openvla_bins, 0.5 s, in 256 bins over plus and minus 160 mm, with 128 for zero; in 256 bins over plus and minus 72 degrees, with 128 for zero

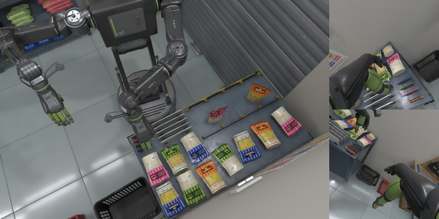R -438 4 1023, 5 38 93, 48 80 -35, 96, tips 15 -12 123, 21 106 124, 4 106 125, -13 107 122, -28 104 102. L -92 137 1030, 7 41 91, -45 -80 40, 65, tips 15 -6 125, 24 -84 126, 6 -88 125, -10 -40 66, -22 -39 60. Base. Camera 1170, -4 -39 -92

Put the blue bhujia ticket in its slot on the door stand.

128 128 128 128 128 128 255 128 128 128 128 128 128 128 128 128 128 128 128 128 128 128 131 153 188 128 128 128 64 128 115 128 128 141 128 128 143 128 128 128 128 128 128 128 128 128 128
